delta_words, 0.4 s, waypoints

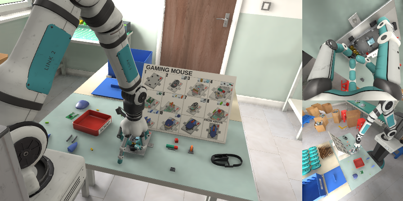R -28 630 723, 2 100 8, 98 0 -20, 17, tips 0 -16 132, 90 -29 145, 9 13 132, -11 14 133, -90 -29 145. Base. Camera 659, 3 50 87, 100 -7 0

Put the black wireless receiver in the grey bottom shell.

R up 20 open 1t500500500i519493487m500500500r500500500l480493487 B500500500
